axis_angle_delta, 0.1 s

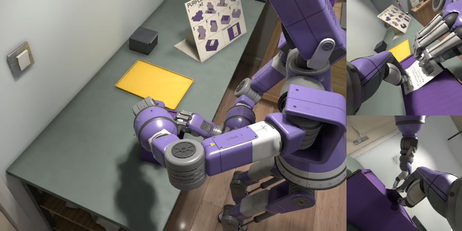R 388 80 112, 81 -23 -54, 58 19 79, 25, tips 16 25 124, 21 64 125, 4 64 125, -12 65 122. L 469 81 89, 1 -6 -100, -16 99 -6, 0, tips 13 -45 123, 20 -50 125, 5 -49 124, -13 -51 122. Base. Camera 214 795 994, 17 -64 -75, -93 -35 8

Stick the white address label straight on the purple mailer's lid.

right position: -0.9 -0.1 0.3; rotation: -0.10 0.96 -0.26 0.1; gripper: 2.4; thumb: -0.1 0.2 0.0; index: 0.0 -0.1 0.0; middle: 0.0 0.0 0.0; ring: 0.0 0.0 0.0
left position: -0.1 0.1 -0.7; rotation: 0.69 0.71 -0.15 0.4; thumb: 0.5 -2.4 -1.3; index: 0.0 1.7 -0.8; middle: 0.0 0.7 -0.3; ring: 0.0 -0.1 0.0
base: 0.0 0.0 0.0
